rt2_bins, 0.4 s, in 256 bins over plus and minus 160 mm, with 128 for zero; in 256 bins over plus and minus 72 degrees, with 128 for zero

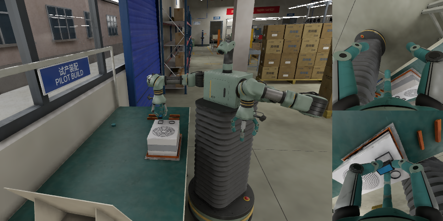R 436 -213 1002, -3 4 -100, -97 25 4, 25, tips 0 -21 146, 17 9 146, -19 10 146. L 326 347 1044, 0 -1 -100, 89 46 0, 93, tips 0 55 146, 47 -27 146, -47 -27 146. Base. Camera 1186 857 1545, -56 -75 -36, -79 61 -3

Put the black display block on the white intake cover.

0 128 128 117 128 128 128 237 128 128 128 128 128 128 128 128 128 128 128 128 128 128 128 87 128 128 128 128 128 128 128 128 128 128 128 128
